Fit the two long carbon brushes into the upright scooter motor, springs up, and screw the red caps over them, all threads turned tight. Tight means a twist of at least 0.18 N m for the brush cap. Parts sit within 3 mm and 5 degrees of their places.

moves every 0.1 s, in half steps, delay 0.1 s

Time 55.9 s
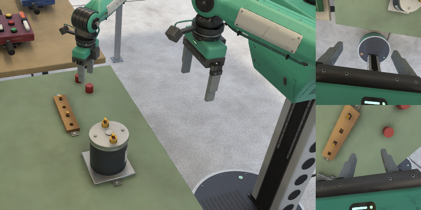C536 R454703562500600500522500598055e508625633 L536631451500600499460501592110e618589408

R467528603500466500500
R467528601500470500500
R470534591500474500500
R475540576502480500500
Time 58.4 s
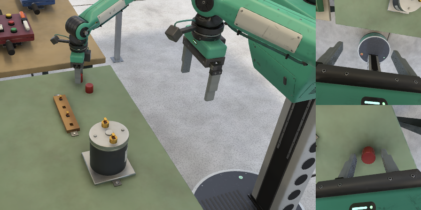C536 R445726587500600500498500600055e511636643 L536631451500600499460501592110e617588408

hold
hold
R502498499500500500460
R502498500500500500460
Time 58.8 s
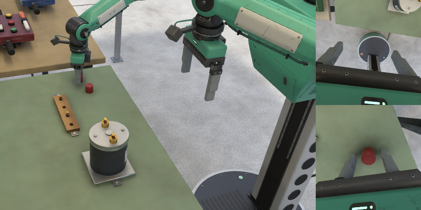C536 R445726587500600500498500600032e511636643 L536631451500600499460501592110e617588408

R502496500500500500460
R502496500500500500490
R503486497500500502490
R506466493500500502490
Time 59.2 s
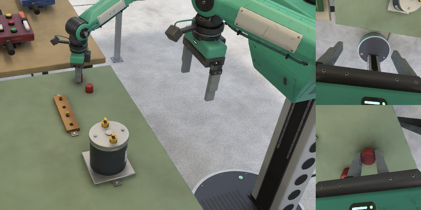C536 R445725587500600500498500600029e511636643 L536631451500600499460501592110e617589408

R511444480500496500500
R519430457500492498500
R527432432500486500500
R533444413500482500500
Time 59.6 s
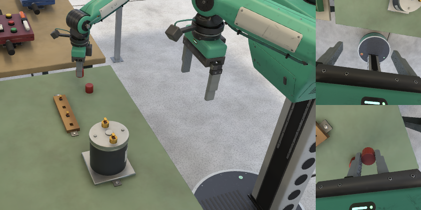C536 R449712576500600500491500600029e510631642 L536631451500600499460501592110e617588408

R538456404500478500500e482476448
R539462400500474500500
R537464400500470500500
R539466400500470500500
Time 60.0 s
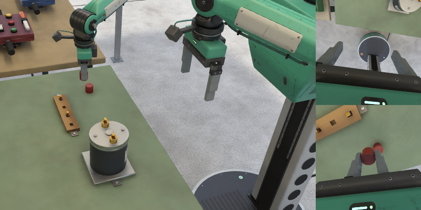C536 R456704555500600500472500596029e507627632 L536631451500600499460501592110e617588408

R538464402500468500500
R538464402500468500500
R537464400500466500500
R537464400500466500500e491484418
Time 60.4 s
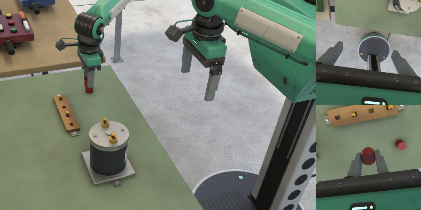C536 R463697535500600500450500586029e504624618 L536631451500600499460501592110e617588408

R538464402500468500500
R538464402500468500500
R538466402500468500500
R538464402500470500500
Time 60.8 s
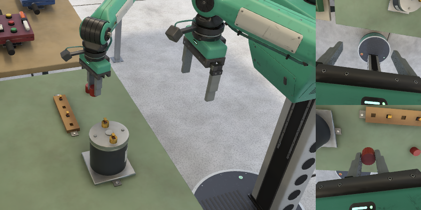C536 R470691516500600500433500574029e504621602 L536631451500600499460501592110e618588408

R536464402500472502500
R536464402500474502500
R537468406500478500500
R536476410500482500500e522496409
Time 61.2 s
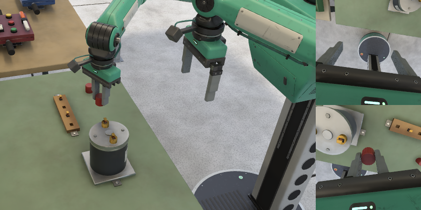C536 R477684496500600500420500561029e506619583 L536631451500600499460501592110e618588408

R528490428498488501500e519498422
R518508453498494501500
R509514480
R503510497500498500500
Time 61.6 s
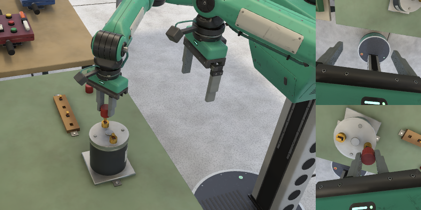C536 R481685484500600500417500556029e509620573 L536631451500600499460501592110e618588408

R501500502
hold
hold
hold
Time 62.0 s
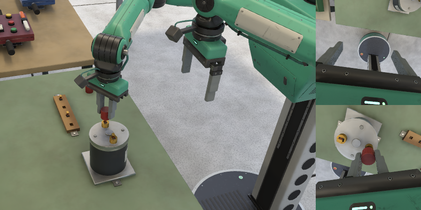C536 R481685484500600500417500555029e509620572 L536631451500600499460501592110e618588408

R501498504
R500498508
hold
hold
